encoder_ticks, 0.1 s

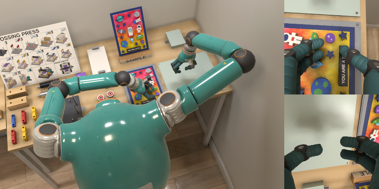R joints 87 102 -94 111 107 -63 -70, 373 -416 109, 0 16 -99, -3 99 16, 27, tips 0 -23 130, 12 21 131, -12 21 131. L joints 80 12 -77 95 -118 54 -80, 324 -235 47, 0 -58 -81, -100 -1 0, 26, tips 0 22 145, 12 -21 146, -12 -21 147. Torso joints 473. Base. Camera -483 -23 1381, 52 -10 -85, -26 -96 -4
3034,3209,981,3314,3269,1336,1249,27,0,-23,130,12,21,131,-12,21,131,2953,2189,1175,3127,706,2660,1134,26,0,22,145,12,-21,146,-12,-21,147,473,0,0,2048

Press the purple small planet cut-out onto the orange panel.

3025,3210,984,3280,3281,1329,1211,26,0,-23,130,12,21,131,-12,21,131,2957,2157,1173,3083,707,2651,1123,26,0,22,145,12,-21,146,-12,-22,147,473,0,0,2048
